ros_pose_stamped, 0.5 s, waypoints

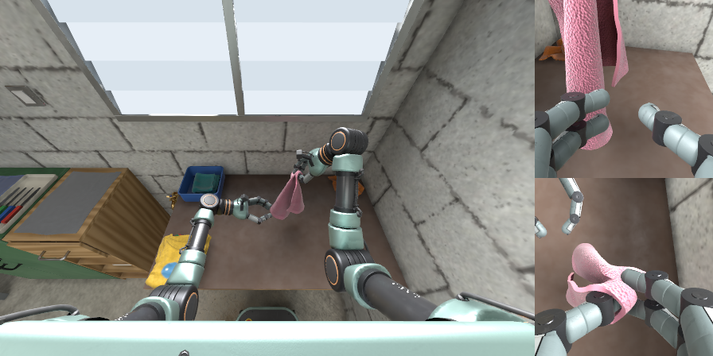R 565 -113 361, 30 40 -87, 95 -6 30, 0, tips 0 -3 141, 12 5 144, -12 4 143. L 498 -1 205, 10 -93 -34, -99 -11 0, 24, tips 0 21 146, 12 -20 146, -12 -20 146. Base. Head 0 50. Camera 131 0 858, 64 0 -77, 0 -100 0
right_pose: {position: {x: 0.5650, y: -0.1132, z: 0.3614}, orientation: {x: -0.683, y: -0.683, z: -0.256, w: 0.038}}
right_gripper: {position: 0.0000}
right_thumb: {thumb_x: 0.0000, thumb_y: -0.0034, thumb_z: 0.1412}
right_index: {index_x: 0.0115, index_y: 0.0055, index_z: 0.1443}
right_middle: {middle_x: -0.0115, middle_y: 0.0043, middle_z: 0.1433}
left_pose: {position: {x: 0.4981, y: -0.0011, z: 0.2055}, orientation: {x: 0.610, y: -0.546, z: 0.426, w: 0.385}}
left_gripper: {position: 0.0236}
left_thumb: {thumb_x: 0.0000, thumb_y: 0.0210, thumb_z: 0.1455}
left_index: {index_x: 0.0115, index_y: -0.0197, index_z: 0.1462}
left_middle: {middle_x: -0.0115, middle_y: -0.0198, middle_z: 0.1464}
base: {forward: 0.0000, left: 0.0000, turn_left: 0.000}
head: {pan: 0.001, tilt: 0.874}

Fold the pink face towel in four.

right_pose: {position: {x: 0.5649, y: -0.1134, z: 0.3615}, orientation: {x: -0.684, y: -0.682, z: -0.256, w: 0.038}}
right_thumb: {thumb_x: 0.0000, thumb_y: 0.0167, thumb_z: 0.1275}
right_index: {index_x: 0.0115, index_y: -0.0129, index_z: 0.1343}
right_middle: {middle_x: -0.0115, middle_y: -0.0115, middle_z: 0.1349}
left_pose: {position: {x: 0.4980, y: -0.0011, z: 0.2055}, orientation: {x: 0.610, y: -0.546, z: 0.426, w: 0.384}}
left_gripper: {position: 0.0241}
left_thumb: {thumb_x: 0.0000, thumb_y: 0.0213, thumb_z: 0.1456}
left_index: {index_x: 0.0115, index_y: -0.0201, index_z: 0.1463}
left_middle: {middle_x: -0.0115, middle_y: -0.0202, middle_z: 0.1465}
base: {forward: 0.0001, left: 0.0000, turn_left: 0.000}
head: {pan: 0.001, tilt: 0.872}
